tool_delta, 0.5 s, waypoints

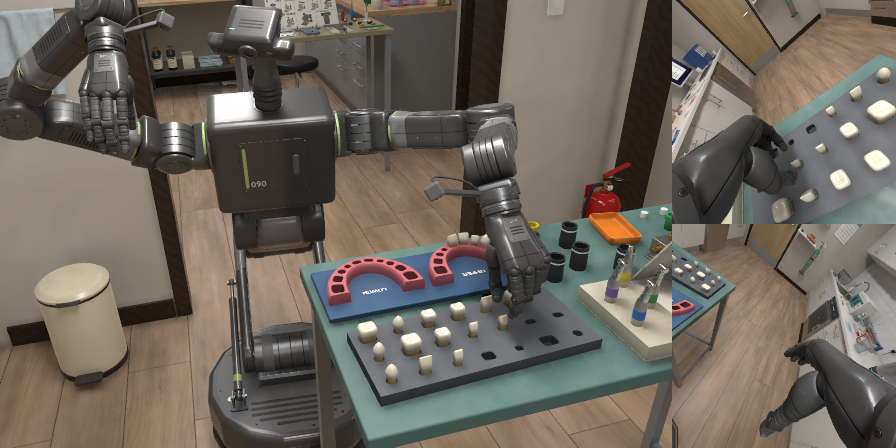R -373 330 972, 0 100 0, 15 0 -99, 96, tips 15 -12 123, 21 106 124, 4 106 125, -13 107 122, -28 104 102. L 241 548 750, 0 100 0, -30 0 95, 17, tips 15 -24 124, 15 -69 125, 7 -43 74, -10 -40 66, -22 -39 59. Base. Camera 617, -2 47 88, 100 4 0

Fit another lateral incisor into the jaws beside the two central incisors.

R500501500500500500500t500500500 L500500530500500500493t501494500i500504500m500500500r500500500l501500499 B500500500
